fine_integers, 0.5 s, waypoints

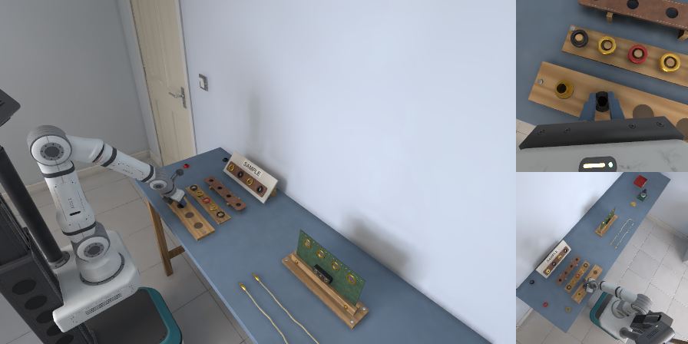R 440 37 30, 42 18 -89, 38 -92 -1, 22. Base. Camera 80 -942 883, 53 64 -56, 78 -63 2
44020,3723,2988,-29076,-5710,-6935,2169,0,0,0

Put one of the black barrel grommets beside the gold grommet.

44046,3721,2877,-29068,-5656,-6580,3371,-20,0,0
